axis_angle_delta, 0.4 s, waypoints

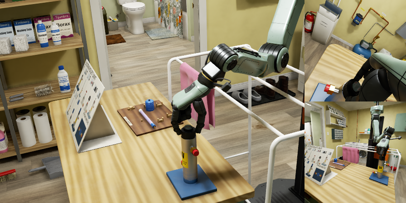R 688 243 217, -1 0 -100, 95 -30 -1, 26, tips 20 25 149, 19 86 150, 8 53 77, -13 50 69. Camera 1108 1253 830, -26 -87 -42, -94 32 -8

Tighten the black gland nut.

position: 0.0 0.0 0.0; rotation: -0.01 -0.01 -1.00 9.5; gripper: 2.7; thumb: 0.0 -0.1 0.0; index: 0.0 0.1 0.0; middle: 0.0 0.0 0.2; ring: 0.0 0.0 0.2
